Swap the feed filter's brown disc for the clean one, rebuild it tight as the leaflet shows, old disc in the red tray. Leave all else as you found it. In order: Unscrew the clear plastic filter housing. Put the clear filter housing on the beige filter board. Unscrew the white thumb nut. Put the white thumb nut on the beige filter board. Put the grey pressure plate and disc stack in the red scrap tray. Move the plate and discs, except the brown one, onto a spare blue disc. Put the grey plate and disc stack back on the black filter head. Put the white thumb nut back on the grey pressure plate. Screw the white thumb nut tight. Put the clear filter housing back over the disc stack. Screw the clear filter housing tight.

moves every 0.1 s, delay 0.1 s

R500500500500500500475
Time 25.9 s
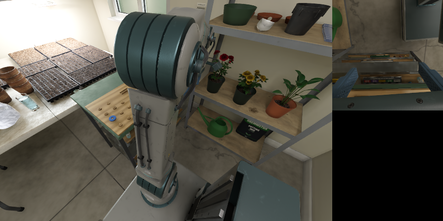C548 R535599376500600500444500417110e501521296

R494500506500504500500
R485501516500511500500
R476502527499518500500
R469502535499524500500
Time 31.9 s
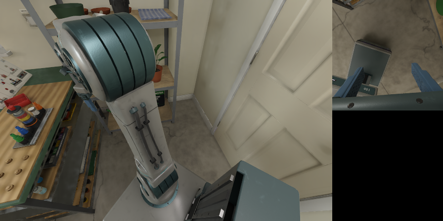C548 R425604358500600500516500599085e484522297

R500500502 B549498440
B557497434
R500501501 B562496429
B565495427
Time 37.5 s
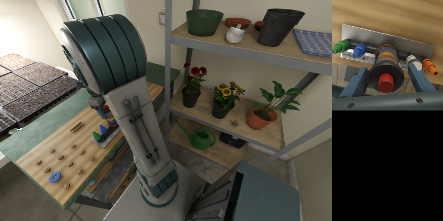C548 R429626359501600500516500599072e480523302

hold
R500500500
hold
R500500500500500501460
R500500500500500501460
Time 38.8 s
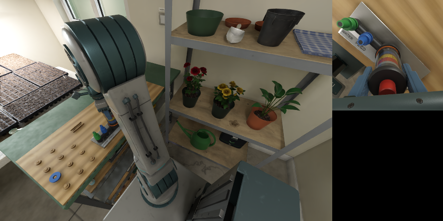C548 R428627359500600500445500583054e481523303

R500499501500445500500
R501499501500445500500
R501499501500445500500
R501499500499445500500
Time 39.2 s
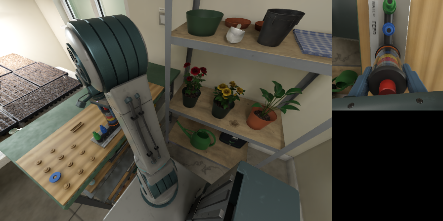C548 R428627359500600500401500516054e481523303

R501500500499445500500
R501500500499445499500
R501500500499445499500
R501500500499445499500
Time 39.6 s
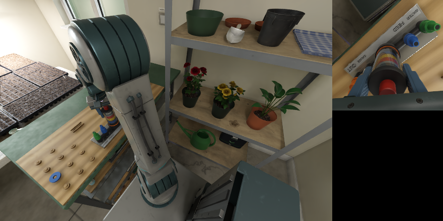C548 R428627359499600501422500438054e482523304

R501500500499445499500e504501505
R502500500499445499500
R502500501499446499500
R502500501500445499500
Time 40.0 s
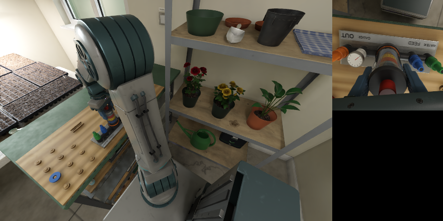C548 R428626359499600500492500400054e484523305

R502500501500445498500
R502500501500445498500
R502500501500445498500
R502500501500445498500
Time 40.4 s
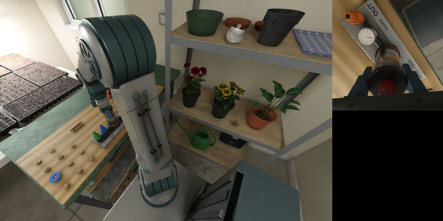C548 R428626359499600500568501427054e485523306

R502500501500445498500
R502500501500445498500e504501506
R502500501500449498500
R502500501501468498500
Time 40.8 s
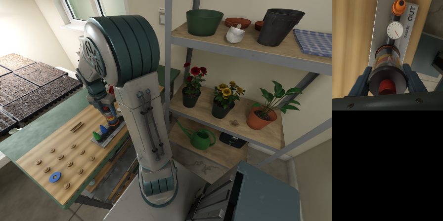C548 R428626359499600499600501499054e486524307

hold
hold
R501500502501500499500
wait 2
R501500502501501499510
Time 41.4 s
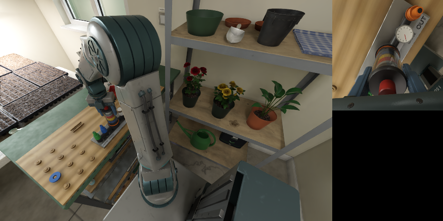C548 R428626359499600499600501509054e486524308

R501500502501501499509
hold
R500500499500500499500
R500500499500503499500
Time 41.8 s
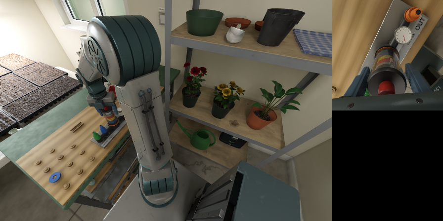C548 R428626359499600500600501509063e486524308

R500500500500522500500
R500500500501542500500
R500500500501551500500
R500500500500553500500
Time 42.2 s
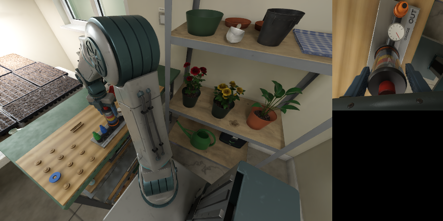C548 R428626359500600500595500467063e485523307

R500500500500553500500
R500500500501553500500
R500500500501553500500
R500500500500553500500
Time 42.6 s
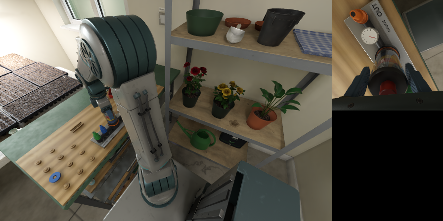C548 R429626359500600500542500409063e484523306

R500500500500553500500
R500500500500553500500
R500499500501553500500
R500499500501553500500
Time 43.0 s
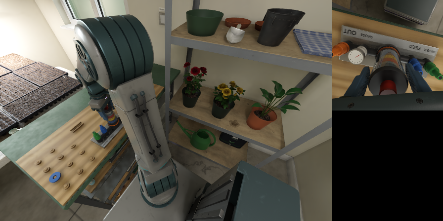C548 R428626359500600500464500407063e483523305

R500500500500553500500
R500500500500553501500
R500500500501553501500
R500500500501553500500
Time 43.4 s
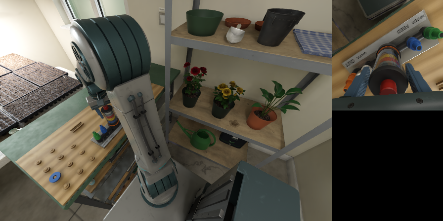C548 R428626359500600500408500460063e482523303

R500500500500553500500
R500500500500553500500
R500500500500552500500
R500500500500552500500
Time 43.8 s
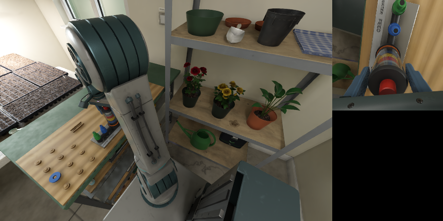C548 R428626359500600500408500538063e481523303

R500500500500553500500
R500499500501553500500
R500499500501553500500
R500500500500549501500
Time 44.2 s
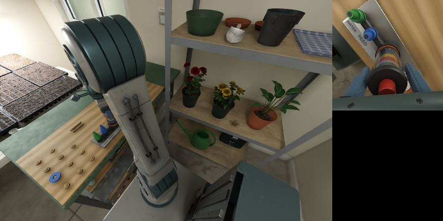C548 R428626359501600500462500593063e480523302

R500500500500531500500
R500500500500511500500
hold
hold
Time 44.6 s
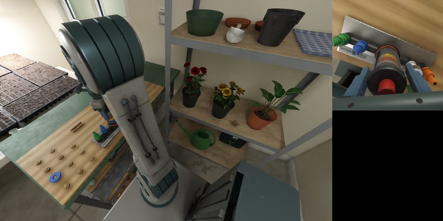C548 R428626359500600500500500600063e480523302

R500500500500500500460
R500500500500500500460
R500500501500500500460
R500500501500500500490
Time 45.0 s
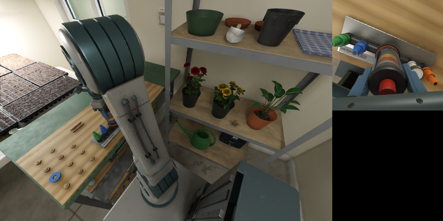C548 R428626359500600500499500600053e480523302

R500500501500496500490
R500500501500478500490
R500500501500458500500
R500500500500449500500
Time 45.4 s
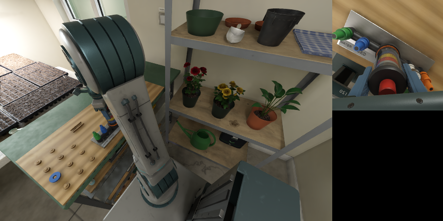C548 R428626359500600500468500595053e480523302

R500500500500447500500
R500500500500447500500e504500504
R500500500500447500500
R500500500500447500500
